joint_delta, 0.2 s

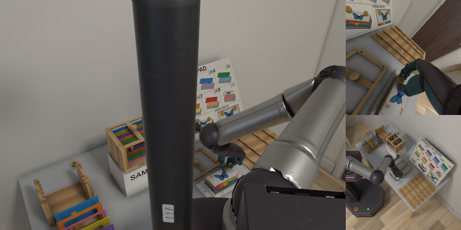R joints 33 76 56 117 57 -78 -42, 485 23 56, 0 1 -100, 71 -70 -1, 15, tips 15 33 124, 24 62 125, 6 62 125, -10 43 55, -22 42 51. Torso joints 735. Base. Camera -286 121 811, 81 10 -57, 12 -99 -1

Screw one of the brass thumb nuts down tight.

R444557549382675345690486t501510497i499496499m500496499r500500500l501499501 T501 B500500500
